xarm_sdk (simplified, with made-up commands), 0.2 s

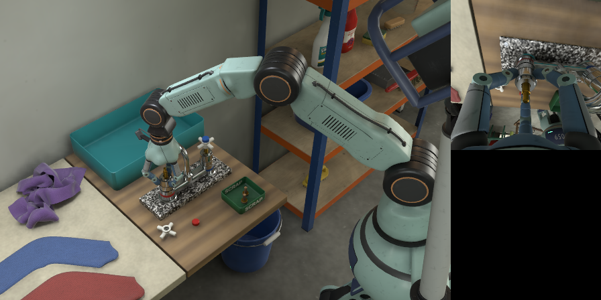R 597 -57 95, 0 1 -100, -84 -54 -1, 29, tips 0 -23 146, 19 12 146, -20 11 146. Base. Camera 181 983 1226, 17 -72 -68, -97 -23 0
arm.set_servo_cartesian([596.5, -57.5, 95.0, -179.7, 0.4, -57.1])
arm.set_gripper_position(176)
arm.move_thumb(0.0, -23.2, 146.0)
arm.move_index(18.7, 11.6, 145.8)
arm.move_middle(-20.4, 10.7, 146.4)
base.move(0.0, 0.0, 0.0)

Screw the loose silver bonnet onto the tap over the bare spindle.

arm.set_servo_cartesian([595.5, -57.6, 95.0, -179.7, 0.4, -57.1])
arm.set_gripper_position(84)
arm.move_thumb(0.0, -10.3, 140.0)
arm.move_index(1.7, 3.6, 137.8)
arm.move_middle(-3.4, -0.4, 137.4)
base.move(-0.1, 0.0, 0.0)
